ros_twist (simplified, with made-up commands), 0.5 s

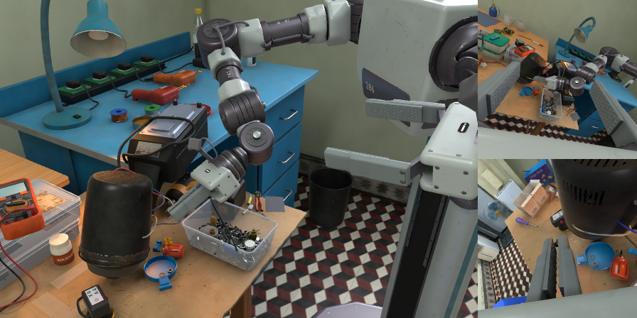R 589 75 160, 84 32 -44, 22 -94 -27, 6. L 362 314 426, 62 -77 -13, -75 -63 20, 104. Camera 601 714 639, -20 -85 -49, -97 23 -1

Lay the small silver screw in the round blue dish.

right_twist: {linear: {x: 0.007, y: 0.001, z: -0.086}, angular: {x: 0.19, y: 0.19, z: -0.67}}
right_gripper: {position: 0.004}
left_twist: {linear: {x: 0.000, y: 0.000, z: 0.000}, angular: {x: 0.00, y: 0.00, z: 0.00}}
left_gripper: {position: 0.104}
